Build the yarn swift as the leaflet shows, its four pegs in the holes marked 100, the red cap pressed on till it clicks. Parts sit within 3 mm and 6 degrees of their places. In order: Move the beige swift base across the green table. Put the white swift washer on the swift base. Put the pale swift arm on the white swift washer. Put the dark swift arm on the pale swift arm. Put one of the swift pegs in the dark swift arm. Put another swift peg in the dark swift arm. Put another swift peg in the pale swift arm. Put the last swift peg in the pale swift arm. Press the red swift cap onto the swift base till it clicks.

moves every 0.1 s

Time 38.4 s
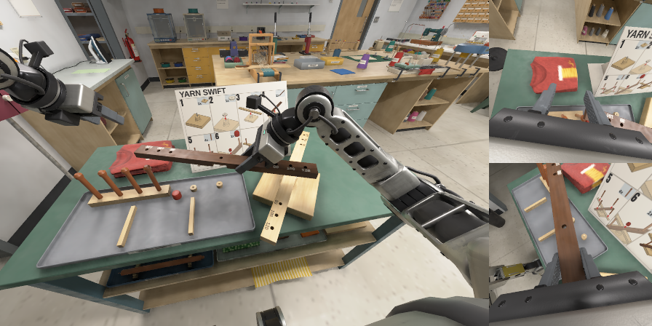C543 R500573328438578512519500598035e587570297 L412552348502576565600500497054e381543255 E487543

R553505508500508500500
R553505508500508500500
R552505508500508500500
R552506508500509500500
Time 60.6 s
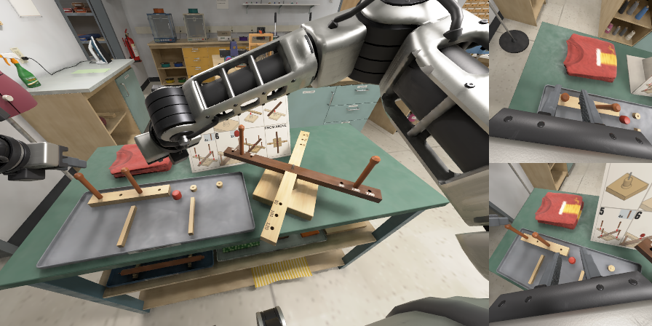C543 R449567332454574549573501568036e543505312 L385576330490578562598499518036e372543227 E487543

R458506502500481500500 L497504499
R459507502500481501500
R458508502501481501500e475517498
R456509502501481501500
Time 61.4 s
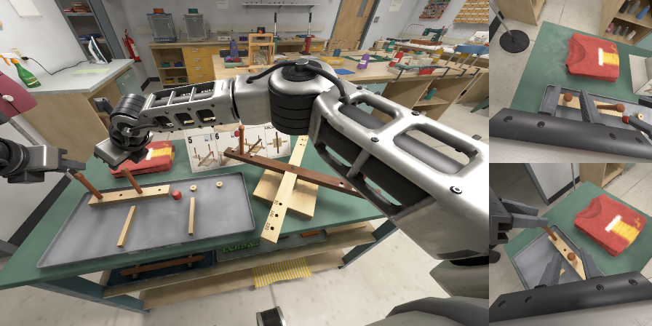C543 R414575333437574523535500594036e519523309 L385577330489578562598499518036e372543227 E487543

R493505501500499501500
R498502501
hold
hold
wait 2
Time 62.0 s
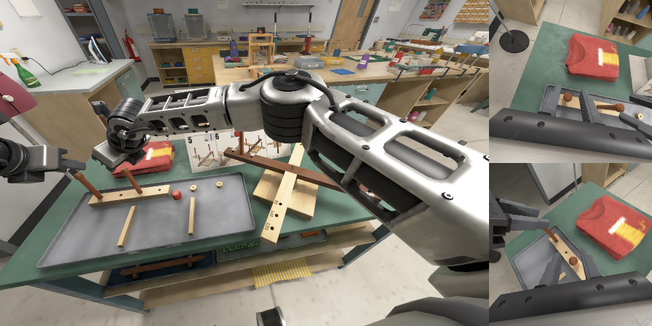C543 R412577333436573523534500594036e517525308 L385577330490578562598499518036e372543227 E487543

hold
hold
R500510501 L500510500500500501500
R500520501 L500520499
R500527500 L500527499
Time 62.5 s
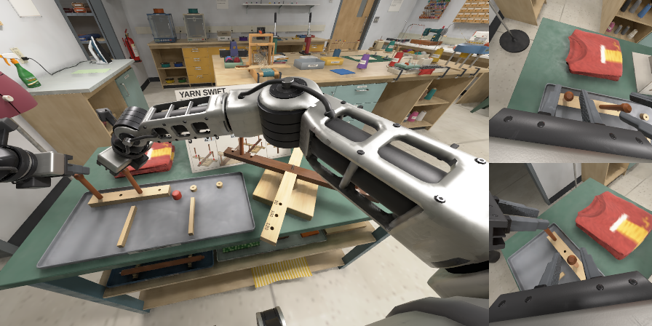C543 R412582334436573523534500594036e517527308 L385583330489578562598500517036e372544226 E487543

R501529500501500499500 L499528500
R500524500 L500525500
R500518500500500500500 L500519500
R500512500 L501511500
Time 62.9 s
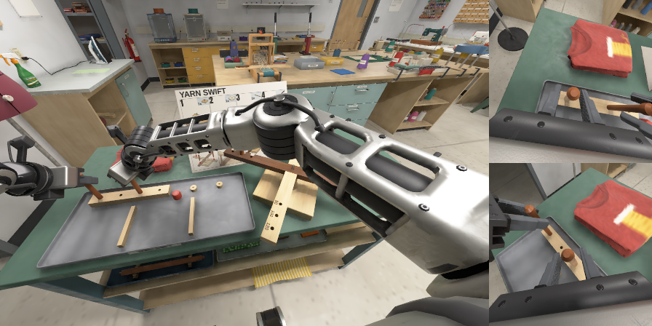C543 R412592334436573523534500594036e516533307 L384592330489578562598500518036e373546226 E487543

R500507500 L501507500
R500503500
hold
hold
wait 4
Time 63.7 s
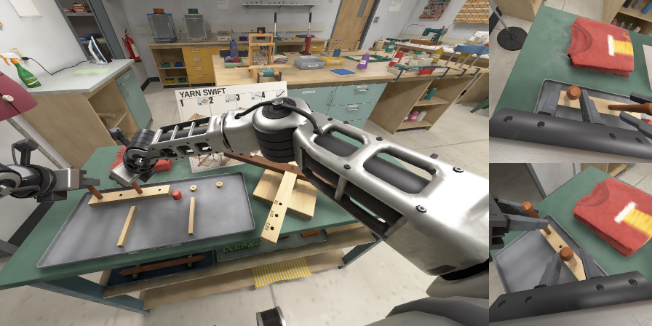C543 R412593334436573523534500594036e516534307 L385593330489578562598500518036e373547226 E487543

R500500500500500500464 L500500500500500500464
hold
hold
hold
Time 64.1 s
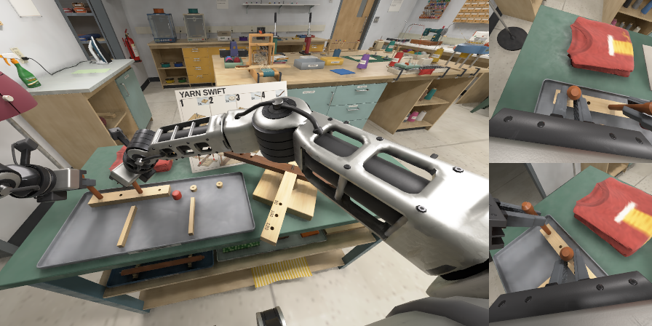C543 R412593334436573523534500594013e516534307 L385593330489578562598500518013e373547226 E487543

hold
hold
R500493500 L500496500
R500481500 L500487500
R501466500 L502479500
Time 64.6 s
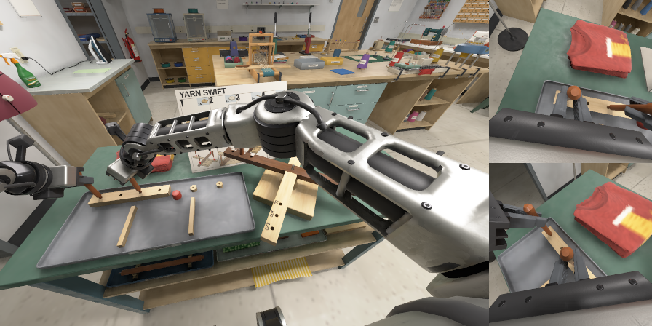C543 R412588334436574523534500594012e516532307 L385590330489578562598500518013e373546226 E487543

R502453501500501500500 L506475499
R504446502500502500500 L515474497500503500500
R507444503500503500500 L527477495500506500500
R511446504500504500500 L536482493500508500500
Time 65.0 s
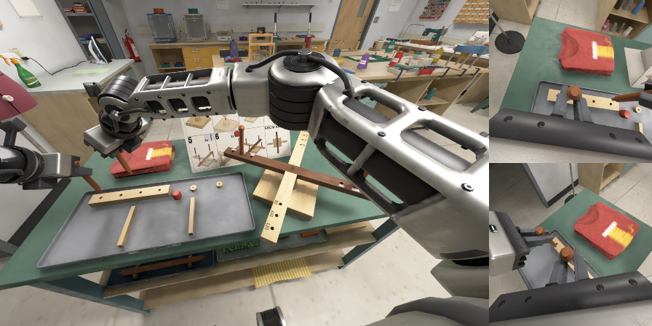C543 R414567334437573525537500593013e520520308 L391580328491578562599500513013e372544226 E487543

R516447506500505500500e514468500 L541487493499510500500
R522450508500505500500e520468500 L543489493500512500500
R529454510500505500500 L544491493500512500500
R536461513500504500500 L544493492500512500500e502501511
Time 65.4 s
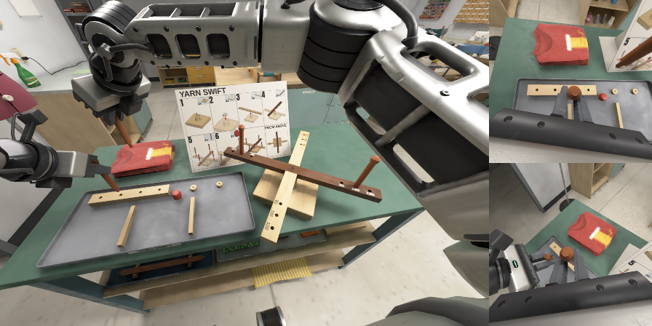C543 R426543338439573531544500590013e528506309 L412575325503578563600501495013e373545229 E487543

R543469515499504500500 L544494492500512500500e502501512
R548479517499505500500 L544495492500512500500
R551488518500505499500 L544495492499512499500
R552495519500505499500 L544495492499512500500
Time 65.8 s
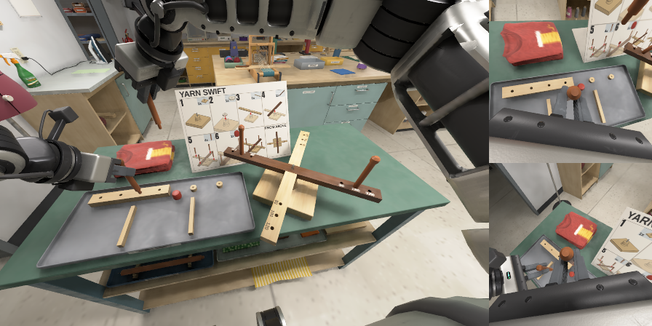C543 R447535346441573535550500586013e547500311 L431572321514578561597500477013e374547236 E487543

R553500519500505500500 L544495491500512500500
R553503518500505500500 L544496491500512500500
R553503518500504499500 L544495492500512500500
R553503519499504499500 L544495492500512500500
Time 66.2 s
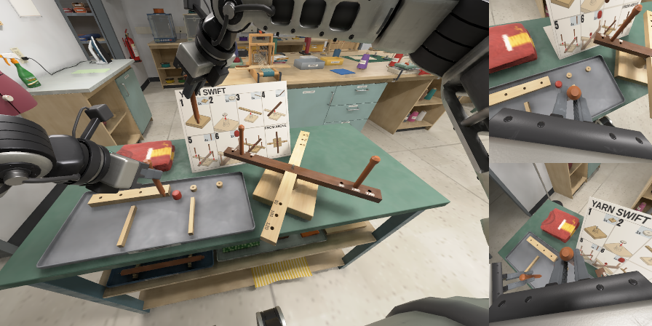C543 R467536352444573538556499583013e567502311 L448570318523578558592501462013e379550246 E487543

R553503519499505500500e541507492 L544495491500512499500
R553503518500505500500e540506489 L544495491500512499500
R553503518500505500500e538509488 L543495491500512500500
R553503519500505500500e535510487 L543495491500512500500
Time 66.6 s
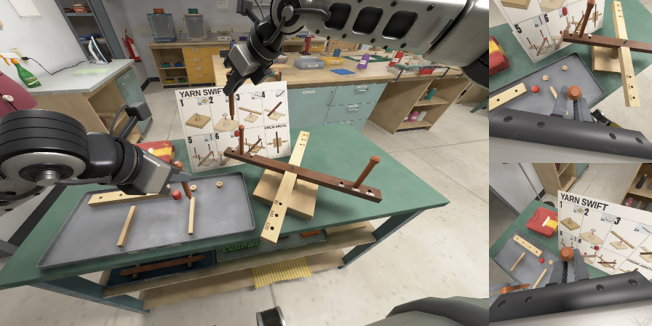C543 R490537360446573542562500579013e584506307 L467568314533578553584500446013e386553259 E487543

R553504519500505500500e532510486 L544495491500512500500
R553503518500505499500 L544494491500512500500
R554504518500505499500 L543494491500512500500
R553506519500505500500 L543495491499512499500
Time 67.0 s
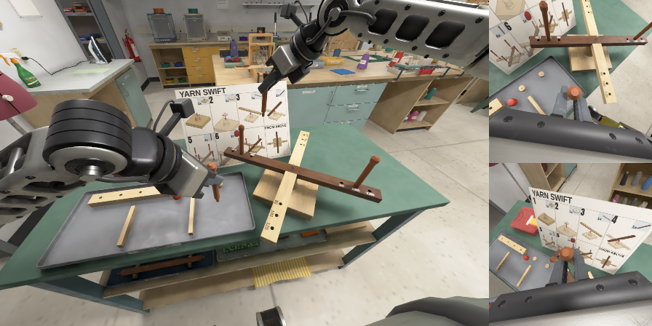C543 R516539369450573546568500573013e598511300 L488566309543578545571500430013e398553272 E487543

R552509519500505500500 L543496491500512499500
R551515518500505500500 L544497490500513500500
R549521517500505500500 L544497490500512500500
R546528516500505500500e515512488 L542498491500511500500
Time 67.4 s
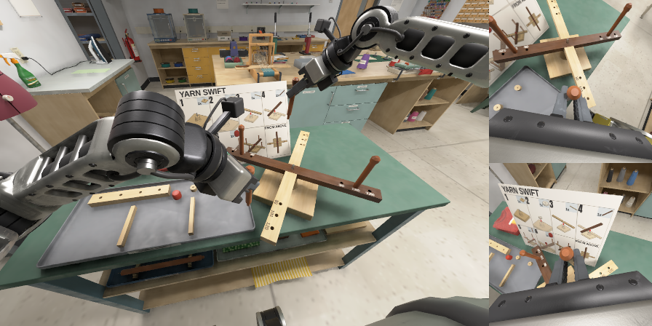C543 R538546377453573550573500568012e607517294 L507564305551578536558500418013e412552282 E487543

R542534514500504500500 L540501491500509499500
R536537512500504500500 L535503492500507499500
R530538510 L526505495
R522532508500502499500 L516505497500502500500
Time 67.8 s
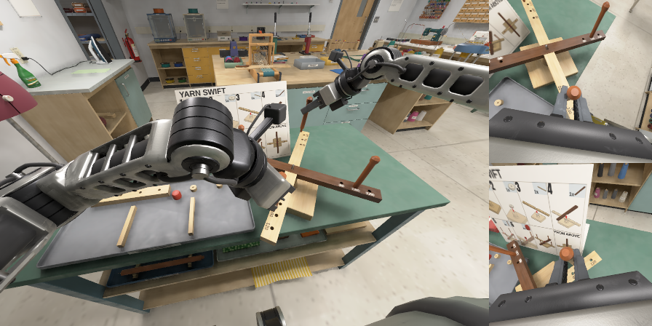C543 R553562382456573551576500565012e611523290 L520566302554578531551500414013e424552287 E487543

R514523505 L508505498
R506513502 L504503499
hold
R501501500 L500501500
